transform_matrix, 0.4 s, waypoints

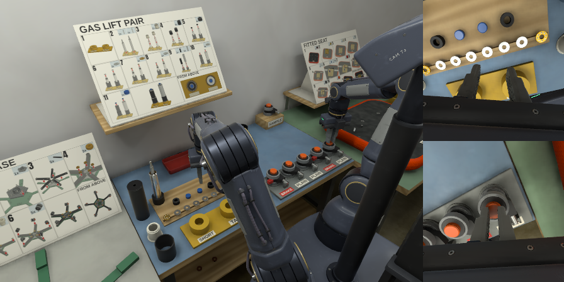R 297 -439 841, 0 0 -100, -50 -87 0, 12. L 430 126 873, 0 0 -100, -48 -88 0, 38. Base. Camera -136 539 1507, 65 -51 -56, -63 -77 -4
right matrix: 0.867 -0.499 0.001 0.297 -0.499 -0.867 -0.001 -0.439 0.001 0.000 -1.000 0.841; gripper: 0.012
left matrix: 0.879 -0.477 0.001 0.430 -0.477 -0.879 0.003 0.126 0.000 -0.003 -1.000 0.873; gripper: 0.038
base: 0.000 0.000 0.000

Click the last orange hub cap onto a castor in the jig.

right matrix: 0.866 -0.499 0.001 0.296 -0.499 -0.866 -0.001 -0.438 0.001 0.000 -1.000 0.831
left matrix: 0.879 -0.477 0.001 0.430 -0.477 -0.879 0.002 0.127 0.000 -0.002 -1.000 0.873
